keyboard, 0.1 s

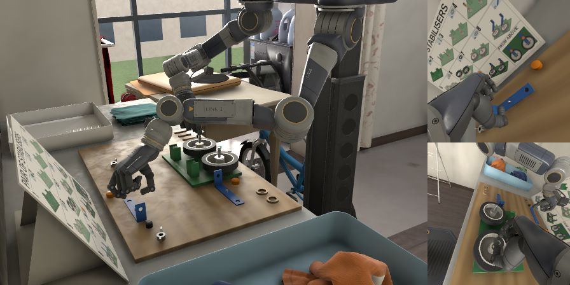R -60 460 1241, 23 97 2, 11 -1 -99, 12, tips 17 28 107, 18 64 109, 6 45 66, -10 42 59, -22 41 53. L -216 500 898, 4 98 -19, 89 5 45, 21, tips 17 -22 106, 17 -72 108, 6 -44 74, -10 -40 66, -22 -39 60. Base. Camera 555, -1 37 93, 100 3 0

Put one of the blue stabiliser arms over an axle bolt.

R> a1 f1 s1 x12 L> a1 f7
